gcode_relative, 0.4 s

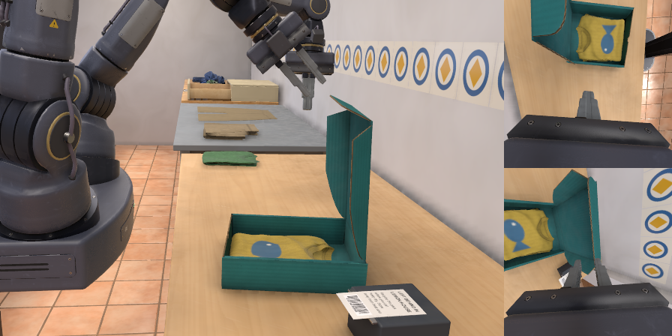R 512 -50 386, 68 -8 -73, 72 -13 68, 25. L 570 200 317, -3 -17 -98, -99 17 0, 0. Base. Camera 274 -937 458, 14 96 -25, 99 -14 3

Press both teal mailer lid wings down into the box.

T1 G91 G1 X3.9 Y-33.5 Z-3.3 A2.9 B7.6 C1.1 S19.8
T2 G91 G1 X11.1 Y-4.9 Z-3.6
